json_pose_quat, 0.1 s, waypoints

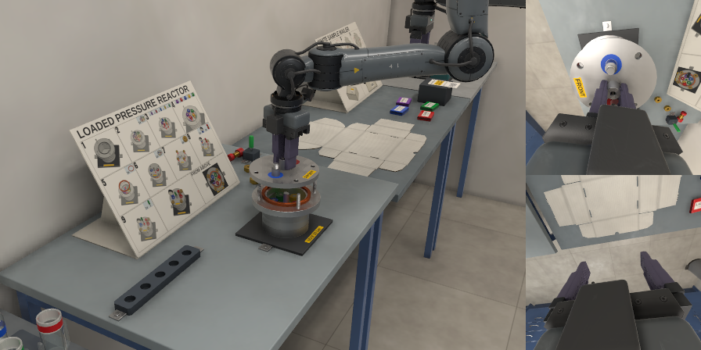R 199 -271 1099, 0 0 -100, 0 -100 0, 94. L 314 398 991, 1 0 -100, 96 -29 1, 23. Base. Camera -179 1452 1510, 42 -80 -43, -89 -47 1
{"right": {"position": [0.199, -0.271, 1.099], "rotation": [0.000, 1.000, 0.000, -0.001], "gripper": 0.094}, "left": {"position": [0.314, 0.398, 0.991], "rotation": [0.002, 0.803, 0.596, 0.002], "gripper": 0.023}, "base": [0.000, 0.000, 0.000]}

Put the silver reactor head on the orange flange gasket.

{"right": {"position": [0.200, -0.270, 1.100], "rotation": [0.000, 1.000, 0.000, 0.000]}, "left": {"position": [0.307, 0.401, 0.975], "rotation": [0.000, 0.805, 0.593, 0.000], "gripper": 0.000}}
